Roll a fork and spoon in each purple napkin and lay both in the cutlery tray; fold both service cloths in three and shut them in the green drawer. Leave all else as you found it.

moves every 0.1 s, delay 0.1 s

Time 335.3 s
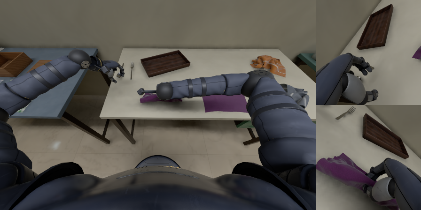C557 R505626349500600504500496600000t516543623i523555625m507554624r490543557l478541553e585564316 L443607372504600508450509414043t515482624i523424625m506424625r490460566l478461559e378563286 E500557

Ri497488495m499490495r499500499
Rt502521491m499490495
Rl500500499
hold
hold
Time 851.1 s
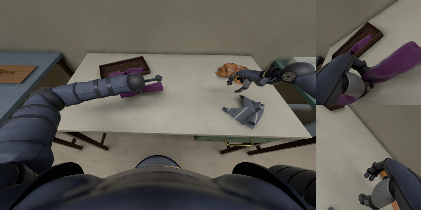C557 R604604349497600508468491594039t515520624i524574625m506574625r490540566l479539560e640547248 L476619359498600509526509404001t516459623i523442625m506443624r490457556l478458551e405574308 E500557

B501500500
B502500500
B503500500
B504500500
B506500500
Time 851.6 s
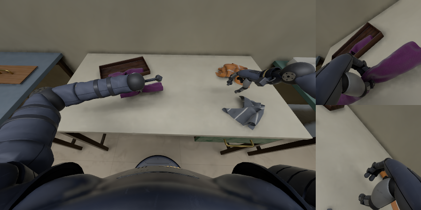C557 R604604349497600508468491594039t515520624i524574625m506574625r490540566l479539560e640547248 L476619359498600509526509404001t516459623i523442625m506443624r490457556l478458551e405574308 E500557

B507500500
B508500501
B509500501
B510500500
B510500500
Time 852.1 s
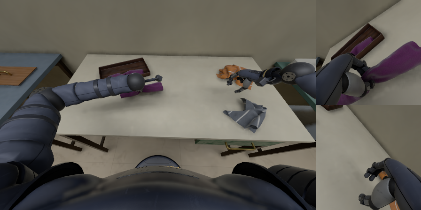C557 R604604349497600508468491594039t515520624i524574625m506574625r490540566l479539560e640547248 L476619359498600509526509404001t516459623i523442625m506443624r490457556l478458551e405574307 E500557

B510500500
B510500500
B510500500
B509500500
B508500500
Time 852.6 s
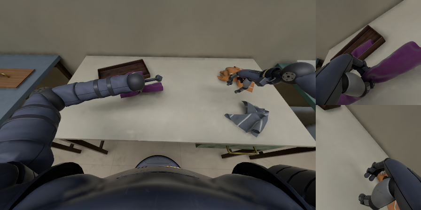C557 R604604349497600508468491594039t515520624i524574625m506574625r490540566l479539560e640547247 L476619359498600509526509404001t516459623i523442625m506443624r490457556l478458551e405574307 E500557

B508500500
B507500500
B506500500
B505500500
hold
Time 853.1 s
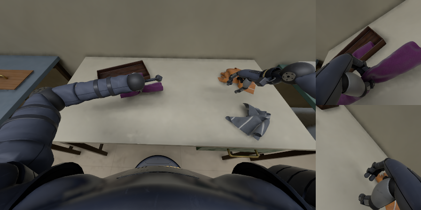C557 R604604349497600508468491594039t515520624i524574625m506574625r490540566l479539560e640547248 L476619359498600509526509404001t516459623i523442625m506443624r490457556l478458551e405574308 E500557

B501500501
B501500501
B503500500
B506500500
B508500500
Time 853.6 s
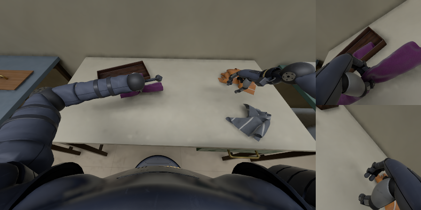C557 R604604349497600508468491594039t515520624i524574625m506574625r490540566l479539560e640547248 L476619359498600509526509404001t516459623i523442625m506443624r490457556l478458551e405574308 E500557

B507500500
B505500500
hold
hold
hold
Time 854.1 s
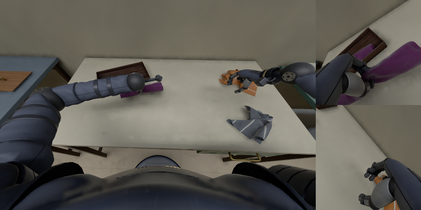C557 R604604349497600508468491594039t515520624i524574625m506574625r490540566l479539560e640547248 L476619359498600509526509404001t516459623i523442625m506443624r490457556l478458551e405574308 E500557

hold
hold
hold
hold
hold
hold
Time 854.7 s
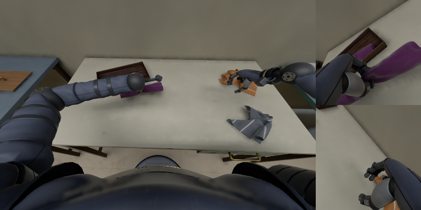C557 R604604349497600508468491594039t515520624i524574625m506574625r490540566l479539560e640547248 L476619359498600509526509404001t516459623i523442625m506443624r490457556l478458551e405574308 E500557

hold
L488499504500499500500
L476497509500497500500
L470497511500497500500
L471497510500497500500
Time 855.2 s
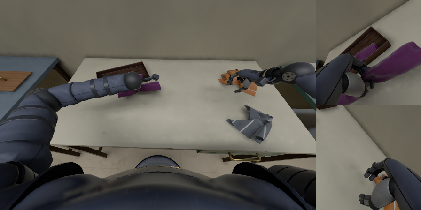C557 R604604349497600508468491594039t515520624i524574625m506574625r490540566l479539560e639547248 L470619361498600509528509404001t516459623i523442625m506443624r490457556l478458551e401574306 E500557

L472498510500497500500
L472497511500497500500e485492491
L472497510500496500500e485491491
L474497509500497500500
L484498506
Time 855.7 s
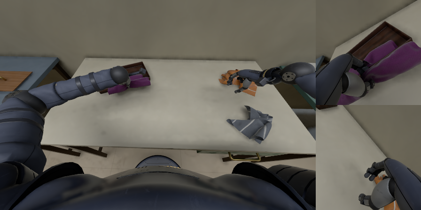C557 R604604349497600508468491594039t515520624i524574625m506574625r490540566l479539560e639547248 L455618367497600508534509406001t516459623i523442625m506443624r490457556l478458551e393570301 E500557

L495498502
L500499500
hold
hold
hold
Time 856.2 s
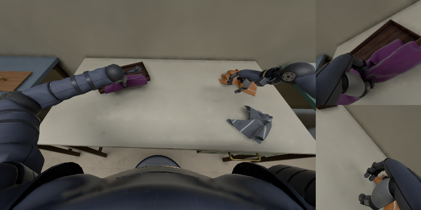C557 R604604349497600508468491594039t515520624i524574625m506574625r490540566l479539560e639547248 L451617368497600508535509407001t516459623i523442625m506443624r490457556l478458551e391569299 E500557

hold
hold
hold
hold
hold
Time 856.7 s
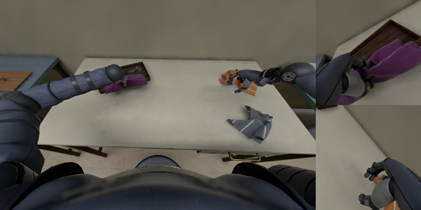C557 R604604349497600508468491594039t515520624i524574625m506574625r490540566l479539560e640547248 L451617368497600508535509407001t516459623i523442625m506443624r490457556l478458551e391569299 E500557

hold
L496500509
L492500517
L491500520
L492500520
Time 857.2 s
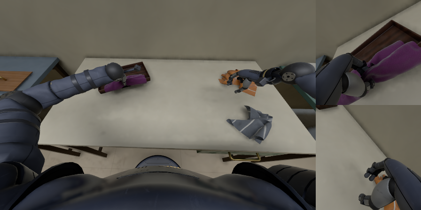C557 R604604349497600508468491594039t515520624i524574625m506574625r490540566l479539560e640547248 L449618372497600508535509407001t516459623i523442625m506443624r490457556l478458551e391569300 E500557

L492500520
L492500519
L492501518
L493501518
L493501518e505496506
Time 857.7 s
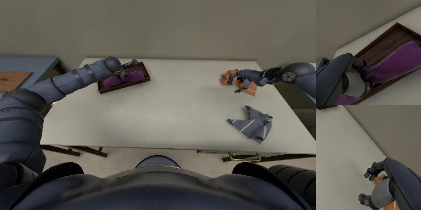C557 R604604349497600508468491594039t515520624i524574625m506574625r490540566l479539560e640547248 L445618383497600508535508407001t516459623i523442625m506443624r490457556l478458551e394569302 E500557

L493501518
L493501518
L493501517
L493501517
L493501518
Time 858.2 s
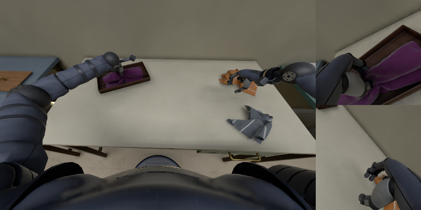C557 R604603349497600508468491594039t515520624i524574625m506574625r490540566l479539560e640547248 L441619393497600508535508407001t516459623i523442625m506443624r490457556l478458551e397568305 E500557

L493502517
L494502516
L494502515
L494503514
L494504514
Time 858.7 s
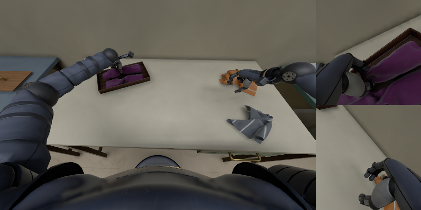C557 R604604349497600508468491594039t515520624i524574625m506574625r490540566l479539560e640547248 L437620403497600508535508407001t516459623i523442625m506443624r490457556l478458551e402568308 E500557

L496505513500500500500
L496506512
L496507511500500500500
L495507509499499500500
L497507508
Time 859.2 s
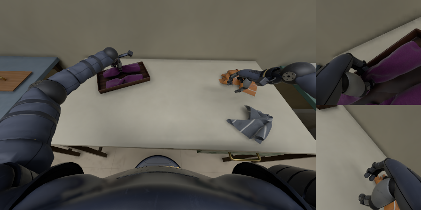C557 R604604349497600508468491594039t515520624i524574625m506574625r490540566l479539560e640547248 L434624410497600507535508407001t516459623i523442625m506443624r490457556l478458551e408569311 E500557

L497507507499500499500
L498508505
L498508504499500500500
L499508503499500500500
L499507502
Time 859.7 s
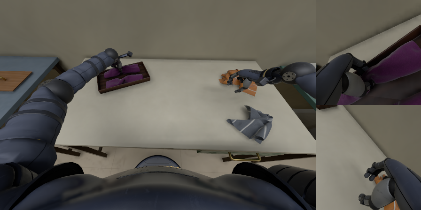C557 R604604349497600508468491594039t515520624i524574625m506574625r490540566l479539560e640547248 L433628414498600505535505407001t516459623i523442625m506443624r490457556l478458551e413570313 E500557

L499507501499500499500
L500505501
hold
hold
hold
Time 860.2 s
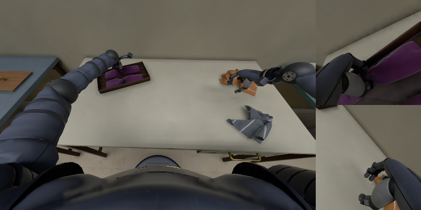C557 R604604349497600508468491594039t515520624i524574625m506574625r490540566l479539560e640547248 L433631414499600503535503406001t516459623i523442625m506443624r490457556l478458551e415571314 E500557

L499500500499500500500
L499501500498500500500
L500501501t501491496i499504498m500503498r500501502l500501501
Lt500504500i500497500m500495500r500503504l501501503
L500499500499500499500t499513501i500491501m500490501r500502508l501502507
Lt499516501i500491501m500490501r500501505l500501504
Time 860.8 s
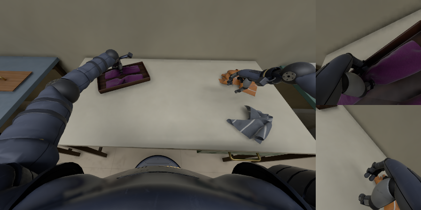C557 R604604349497600508468491594039t515520624i524574625m506574625r490540566l479539560e640547248 L433632415499600502535502406003t516459623i523441624m507442624r490458558l478459552e417571315 E500557

Lt499511501
Lm500498500r500500502l500500502
hold
L500499500499500500500t500503500i500497500m500497500r500500502
L500494500r500500502l501500501
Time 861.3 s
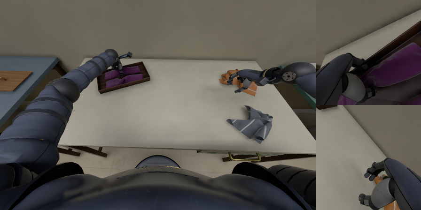C557 R604604349497600508468491594039t515520624i524574625m506574625r490540566l479539560e640547248 L433632415500600501535501406027t515474624i523432625m507432625r490460564l478460558e417571315 E500557

L501489500e497492501
L500483500e495490501
L500478500l500501501e494489500
L500477500
L501478500t500504500i500496500m500496500
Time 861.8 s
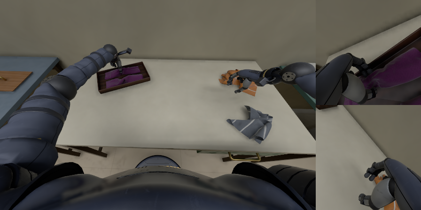C557 R604604349497600508468491594039t515520624i524574625m506574625r490540566l479539560e640547248 L433625415500600500535500406032t515477624i523430625m507429625r490460566l479461559e415567315 E500557

L504482499501502500500
L507484497501503500500
L513487494501504500500
L519488491502504501500
L526489487502504501500
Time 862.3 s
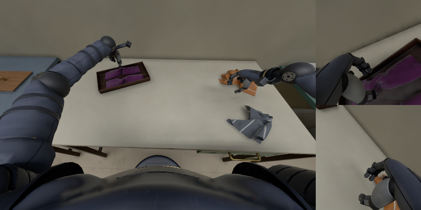C557 R604604349497600508468491594039t515520624i524574625m506574625r490540566l479539560e640547248 L436615413500600501531501405040t515480624i523426625m507425625r490460566l479461560e412564315 E500557

L532490485501504500500
L539491482501504500500e501498501
L543492480502505501500e503498502
L545493479502505500500e507500504
L547494478501504500500e511500505
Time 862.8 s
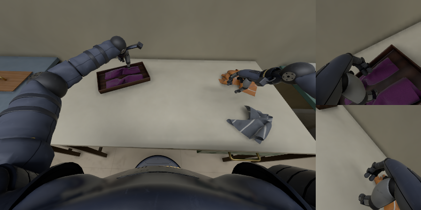C557 R604604349497600508468491594039t515520624i524574625m506574625r490540566l479539560e640547248 L455609404499600506523506403040t515480624i523426625m507425625r490460566l479461560e411563314 E500557

L547495478501503500500e515499507
L547496479501503500500
L548497478501504500500
L544498479501503501500
L526499487500502501500
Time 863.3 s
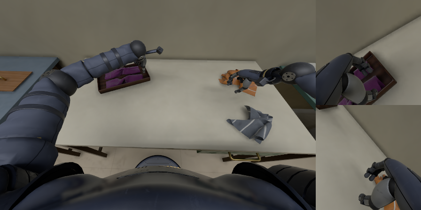C557 R604604349497600508468491594039t515520624i524574625m506574625r490540566l479539560e640547248 L482607392499600508517508402040t515480624i523426625m507425625r490460566l479461560e419564318 E500557

L508500496
L500500500
L499500501500500499500
hold
B500500505
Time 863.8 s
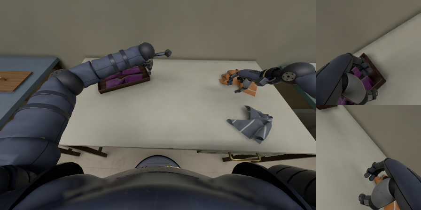C557 R604604349497600508468491594039t515520624i524574625m506574625r490540566l479539560e640547248 L489607389499600509515509401040t515480624i523426625m507425625r490460566l479461560e423564319 E500557

B499500513
B498500523
R498499500 L497500500 B497500532
R498499500 B496500541
B496500549
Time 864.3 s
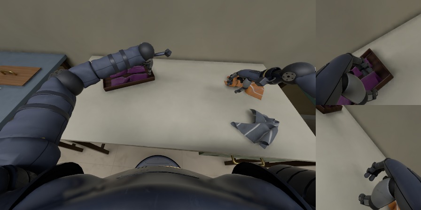C557 R604604349497600508468491594039t515520624i524574625m506574625r490540566l479539560e639547248 L488607389499600509515509402040t515480624i523426625m507425625r490460566l479461560e423565319 E500557

R499500501 L499500499 B496500556
R499500501 B495500562
B494500567
L499499499 B493500571
R499499499 L499499499 B493500575
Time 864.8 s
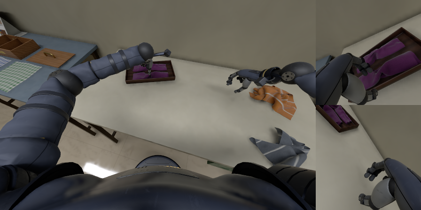C557 R604604349497600508468491594039t515520624i524574625m506574625r490540566l479539560e639546248 L488607389499600509515509401040t515480624i523426625m507425625r490460566l479461560e422565318 E500557

B494500578
B494499580
R499500501 B493499580
B493499578
B493500576
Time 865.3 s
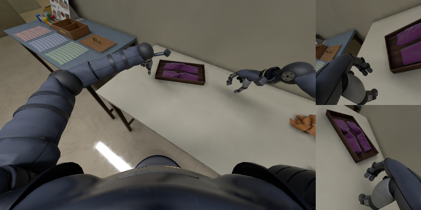C557 R603604349497600508468491594039t515520624i524574625m506574625r490540566l479539560e639546248 L488607389499600509515509401040t515480624i523426625m507425625r490460566l479461560e422565318 E500557

B494500573
B494500569
R501500500 B494500564
B495500558
B496500551
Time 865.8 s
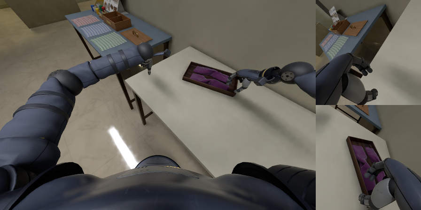C557 R604604349497600508468491594039t515520624i524574625m506574625r490540566l479539560e640546248 L488607389499600509515509401040t515480624i523426625m507425625r490460566l479461560e422565318 E500557

B496500542
R501501499 L502500500 B497500534
B498500526
R501500499 B499500517
R501500499 L501500500
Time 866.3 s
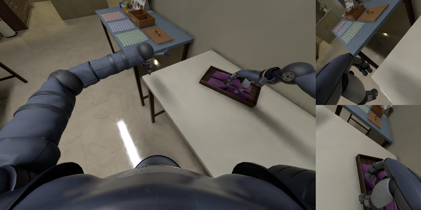C557 R604604349497600508468491594039t515520624i524574625m506574625r490540566l479539560e640547248 L488607389499600509515509401040t515480624i523426625m507425625r490460566l479461560e423565319 E500557

B496500501
R501500500 B490500499
B482500500
B474500500
B466500501
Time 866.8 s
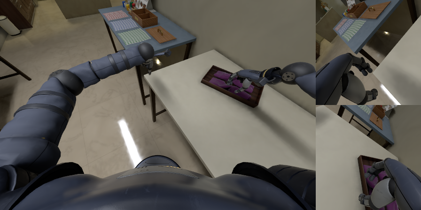C557 R604604349497600508468492594039t515520624i524574625m506574625r490540566l479539560e639547247 L488607389499600508515508401040t515480624i523426625m507425625r490460566l479461560e423565318 E500557

B459500501
B453500502
B447500501
B442500501
B438500501
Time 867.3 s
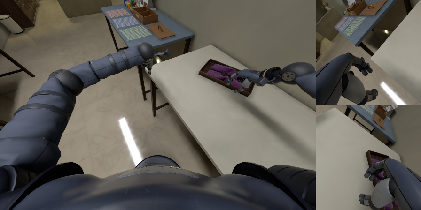C557 R604604349497600508468491594039t515520624i524574625m506574625r490540566l479539560e639547248 L488607389499600508515509401040t515480624i523426625m507425625r490460566l479461560e423565318 E500557

B435500501
B433500501
B431500501
B431500501
B432500501
